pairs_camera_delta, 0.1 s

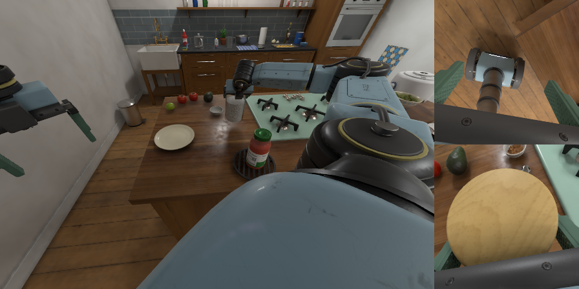R 92 -241 712, -1 2 100, 100 1 1, 98. L -328 13 296, 0 72 69, 63 -53 56, 110. Camera 498, 0 -72 -69

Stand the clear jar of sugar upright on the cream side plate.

R: position x=-1 y=-1 z=-3 rotation rx=+0.4 ry=+0.0 rz=+0.0 grip=-10 | L: position x=+0 y=+1 z=-1 rotation rx=+0.1 ry=+0.0 rz=+0.0
